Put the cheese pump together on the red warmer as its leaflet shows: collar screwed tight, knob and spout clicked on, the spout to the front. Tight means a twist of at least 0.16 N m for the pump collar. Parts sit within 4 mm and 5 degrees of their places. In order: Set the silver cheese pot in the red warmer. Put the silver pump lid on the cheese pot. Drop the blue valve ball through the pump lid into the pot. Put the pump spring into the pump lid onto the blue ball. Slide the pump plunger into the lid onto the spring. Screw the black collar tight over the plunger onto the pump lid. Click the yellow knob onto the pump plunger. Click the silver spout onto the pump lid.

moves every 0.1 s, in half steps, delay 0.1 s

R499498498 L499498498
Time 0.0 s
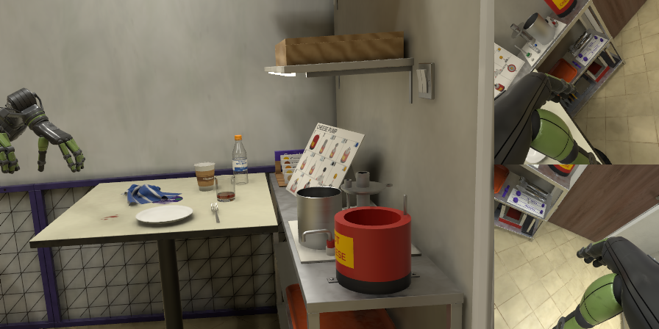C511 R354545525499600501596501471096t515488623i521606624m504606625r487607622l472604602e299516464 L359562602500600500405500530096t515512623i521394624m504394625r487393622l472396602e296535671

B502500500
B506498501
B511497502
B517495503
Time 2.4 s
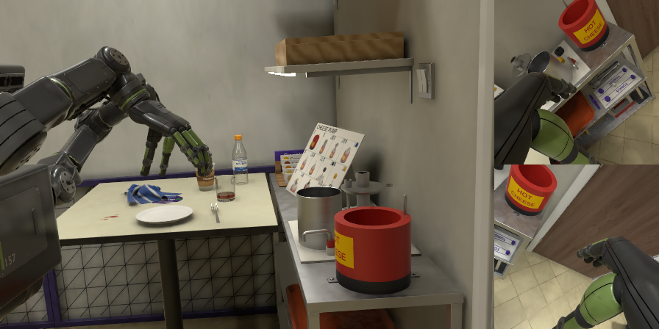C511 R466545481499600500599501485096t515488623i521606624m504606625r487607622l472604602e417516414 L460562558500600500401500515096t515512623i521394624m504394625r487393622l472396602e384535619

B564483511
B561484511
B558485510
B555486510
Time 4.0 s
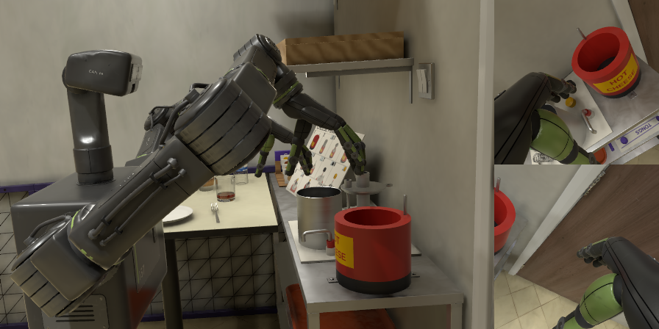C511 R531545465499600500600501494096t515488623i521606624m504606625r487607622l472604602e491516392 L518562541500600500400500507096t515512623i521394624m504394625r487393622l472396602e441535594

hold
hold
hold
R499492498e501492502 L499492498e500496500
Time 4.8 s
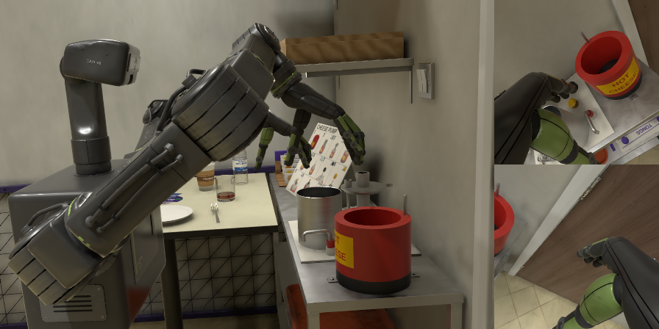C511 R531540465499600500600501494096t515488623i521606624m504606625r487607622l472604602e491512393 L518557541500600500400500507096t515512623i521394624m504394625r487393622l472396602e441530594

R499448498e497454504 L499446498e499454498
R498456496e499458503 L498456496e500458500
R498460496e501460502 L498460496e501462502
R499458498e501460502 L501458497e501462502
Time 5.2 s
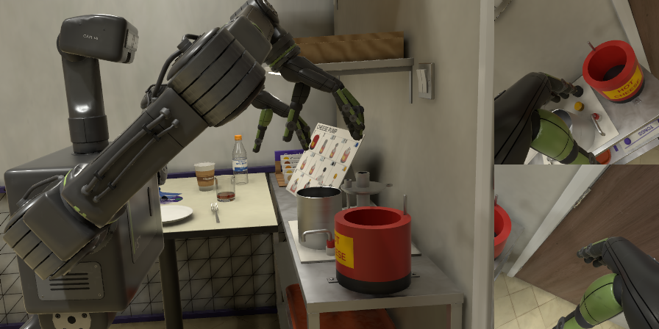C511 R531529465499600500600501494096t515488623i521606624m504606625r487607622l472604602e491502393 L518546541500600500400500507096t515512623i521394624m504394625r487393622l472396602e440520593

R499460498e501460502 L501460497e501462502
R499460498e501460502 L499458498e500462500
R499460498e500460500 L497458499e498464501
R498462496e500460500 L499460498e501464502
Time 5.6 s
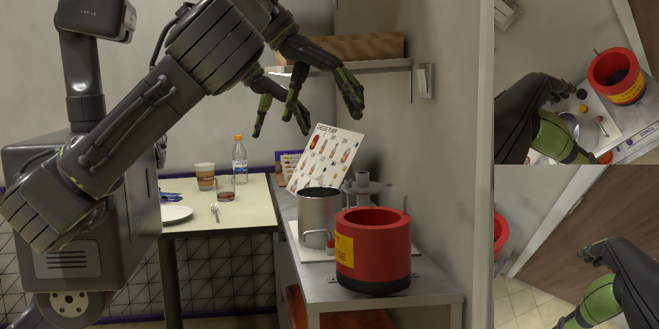C511 R531520465499600500600501494096t515488623i521606624m504606625r487607622l472604602e491493393 L518537541500600500400500507096t515512623i521394624m504394625r487393622l472396602e440511593

R498470496e504464498 L498470496e502470504
R499482498e504478498 L498482496e502484504
R499494498
hold
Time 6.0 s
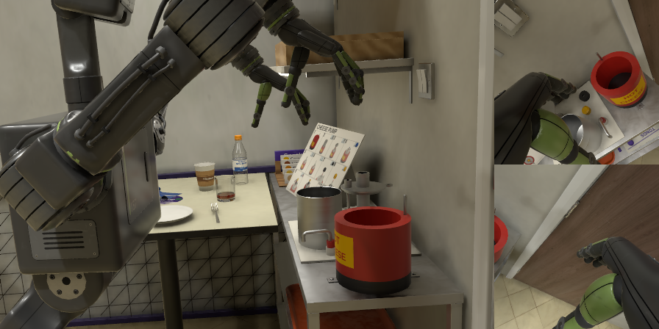C511 R531515465499600500600501494096t515488623i521606624m504606625r487607622l472604602e492485392 L518532541500600500400500507096t515512623i521394624m504394625r487393622l472396602e441504594

hold
hold
hold
hold
L499498498i501500500r500511501l500502501
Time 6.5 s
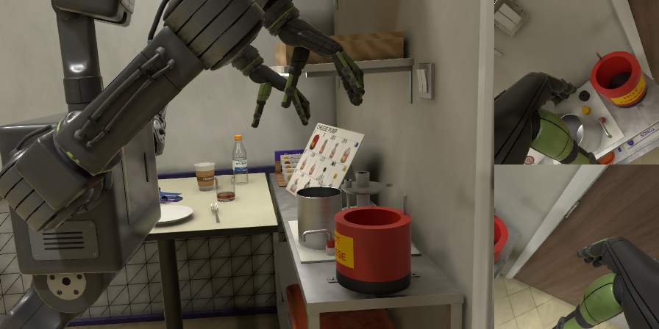C511 R531515465499600500600501494096t515488623i521606624m504606625r487607622l472604602e491486392 L518532541500600500400500507096t515512623i521394624m504394625r487393622l472396602e441504594

Li502500500m501500500r500542494l502524507
Li502500500m502500500r502563467l506554496
Lr503549448l507560468
Lr502521458l505536455
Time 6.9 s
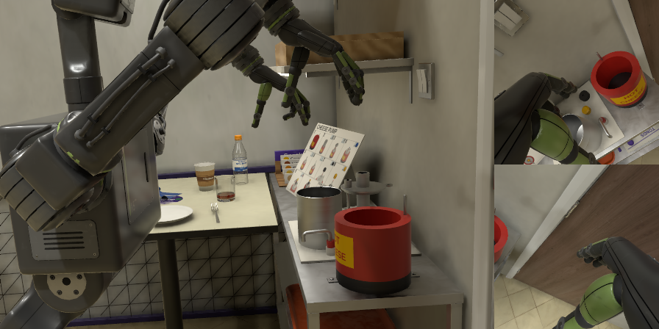C511 R531515465499600500600501494096t515488623i521606624m504606625r487607622l472604602e491486392 L518532541500600500400500507096t515512623i523395624m506394625r489458589l477452596e441504594

Ll501510466
Ll500499485
Lt500499500i500501500m500501500r500499495
R495498487 Lt500488501i500515501m500512500r500499496l501499497
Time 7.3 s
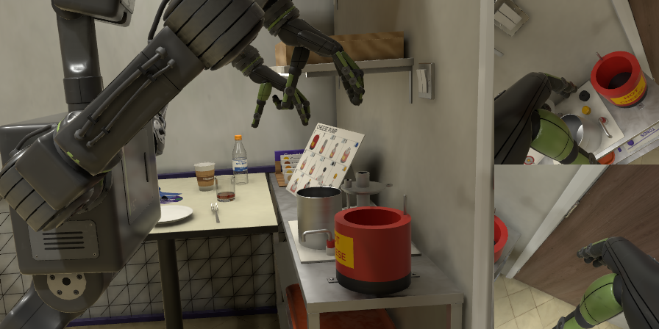C511 R531515465499600500600501494096t515488623i521606624m504606625r487607622l472604602e491486392 L518532541500600500400500507096t515512623i523395624m506394625r490460569l478461561e441504594

R492498473
R486498449 Lt500486501i501512500m500512500l500500499
R479498427 Lt500488500i501511500m500512500
R476498413 Lt500487500i500512500m500512500
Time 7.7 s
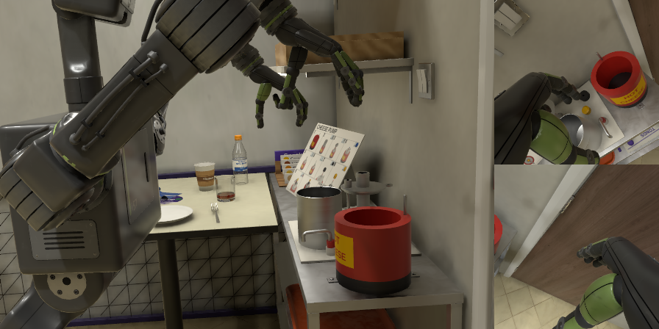C511 R528515455499600500600501494096t515488623i521606624m504606625r487607622l472604602e489487383 L518532541500600500400500507068t515495625i524413625m506410625r490460566l479461560e441504594

R474498407 Lt500488500i500512500m500512500
R474498407 Lt500489500i500512500m500512500
R474498407 Lt500490500i500512500m500512500
R474498407 Lt500491500i500505500m500511500
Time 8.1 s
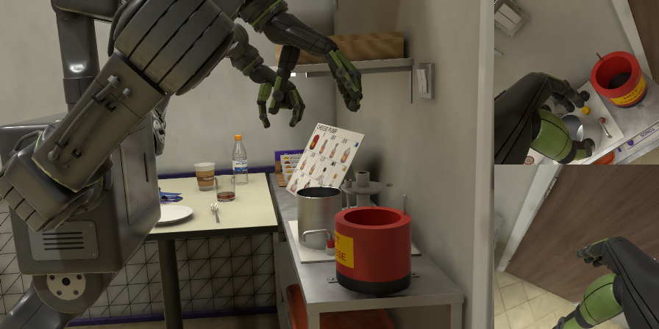C511 R523515434500600501600500494096t515488623i521606624m504606625r487607622l472604602e481492365 L518532541500600500400500507038t515481624i524429626m506426625r490460566l478461560e441505594

R474498407 Lt500492500i500504500m500505500
R475498409e446528434 Lt500497500m500504500
R476500413 Lm500501500
R480498429 Lt501491498i499506499m500506498r500500498l501500499
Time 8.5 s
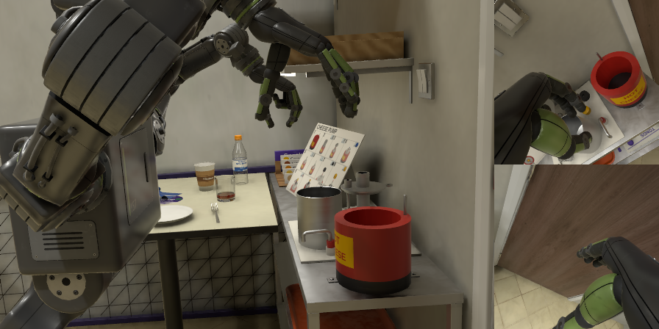C511 R518515417500600501600500494096t515488623i521606624m504606625r487607622l472604602e473497354 L518532541500600500400500507027t515475625i524433626m506433625r490460566l478461560e441505594

R487498450 Lt500498500i500501500m500501500r500500499l501500500
R495500473 Li500499500r500500501
Lr500500501
R499498498
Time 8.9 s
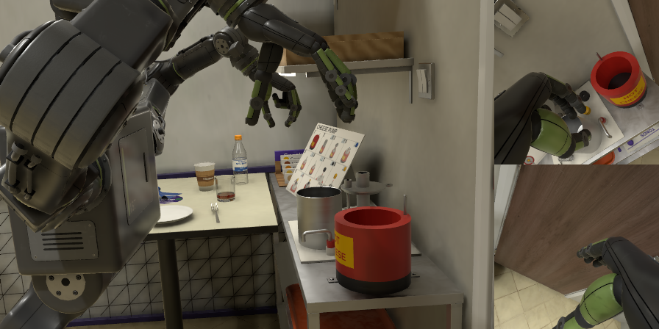C511 R515515408499600500600501494096t515488623i521606624m504606625r487607622l472604602e466502346 L518532541500600500400500507023t515472624i524434625m506434625r490460566l479461559e441505594

hold
hold
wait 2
R499496498 L498496496
hold
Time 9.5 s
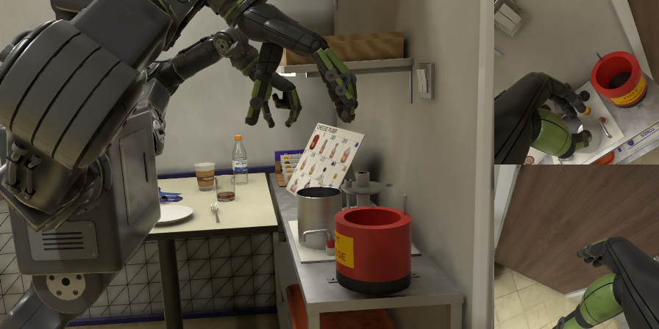C511 R515515408499600500600501494096t515488623i521606624m504606625r487607622l472604602e465502346 L518532541500600500400500507024t515473625i524434625m506434625r490460566l479461560e441505594

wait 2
L500500500
L503506501502502499500e507512505
L509518500503502496500e517528511
L514532501504502495500e526542513
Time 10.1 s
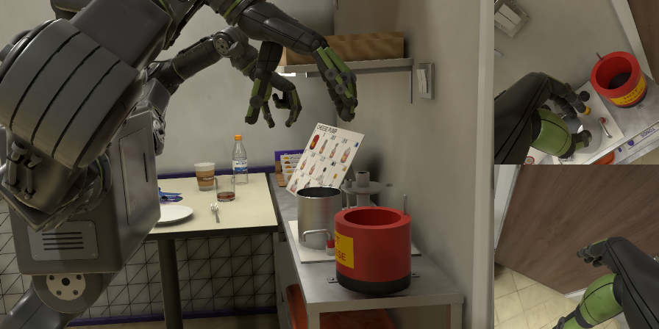C511 R515515408499600500600501494096t515488623i521606624m504606625r487607622l472604602e465502346 L518533541500600501400500508024t515473625i524434625m506434625r490460566l479461560e443507595

L518542504505502493500e529562516
L519546510503498489500e526576515
L518548516501494486500e519592515
L513546525500490484500
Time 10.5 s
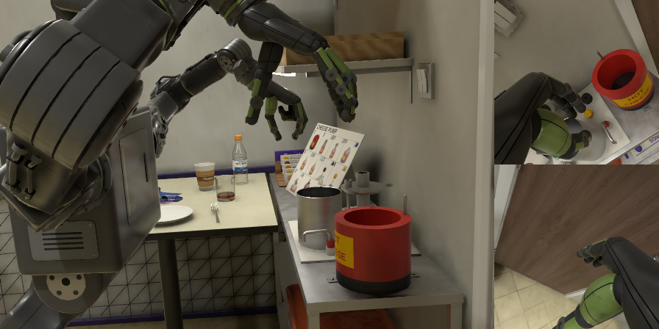C511 R515515408499600500600501494096t515488623i521606624m504606625r487607622l472604602e465502346 L522541542506600503400505508024t515473625i524434625m506434625r490460566l479461560e447518597

L509544534500484484500
L501538540500478484500e482586501
L495534541500476487500e471568497
L491526541501478490500e470554496
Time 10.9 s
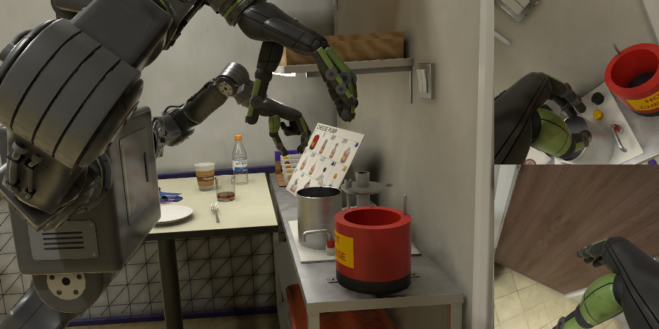C511 R515515408499600500600501494096t515488623i521606624m504606625r487607622l472604602e465502346 L525552551519598504402519494024t515473625i524434625m506434625r490460566l479461560e445543599

L490516533502484492500e477542495
L493510517502490495500e485526497
L497502506e493506499
Le500500500
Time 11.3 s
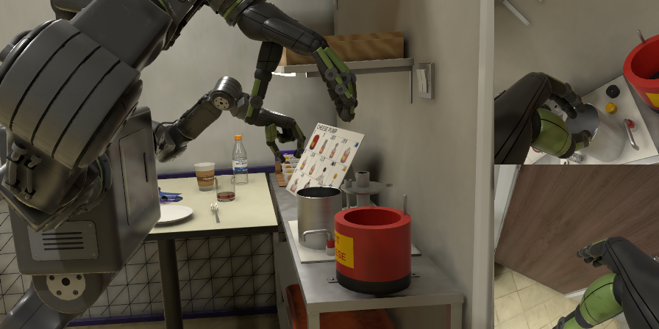C511 R515515408499600500600501494096t515488623i521606624m504606625r487607622l472604602e465502346 L524555557523597507404524484024t515473625i524434625m506434625r490460566l479461560e441549598

hold
hold
L502514508501494497500
L507530521502490492500
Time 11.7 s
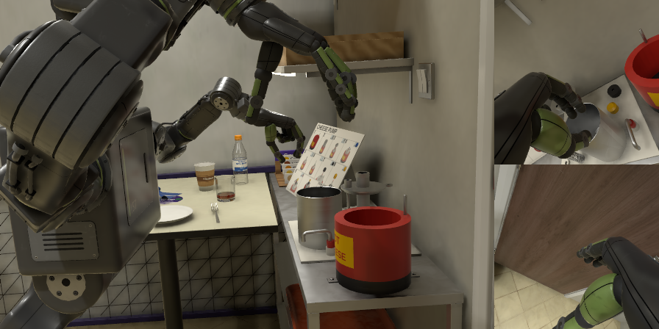C511 R515515408499600500600501494096t515488623i521606624m504606625r487607622l472604602e465502346 L524555557523597507404524484024t515473625i524434625m506434625r490460566l479461560e441549598

L514548538503484485500
L518562550505480479500
L517570552504478478500
L512570548505478479500e449558469
